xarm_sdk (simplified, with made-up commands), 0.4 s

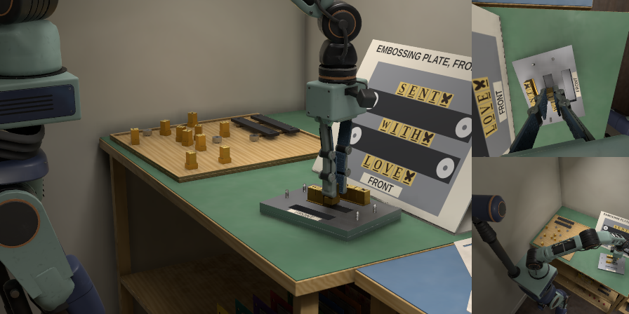R 458 -396 64, -1 0 -100, -96 -28 1, 15. Base. Camera -292 -1476 498, 44 85 -28, 89 -46 -2
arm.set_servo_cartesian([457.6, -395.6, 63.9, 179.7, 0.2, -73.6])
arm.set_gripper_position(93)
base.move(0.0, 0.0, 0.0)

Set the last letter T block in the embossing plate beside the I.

arm.set_servo_cartesian([456.0, -394.2, 53.6, 179.7, 0.2, -73.6])
arm.set_gripper_position(2)
base.move(-0.1, 0.0, 0.0)
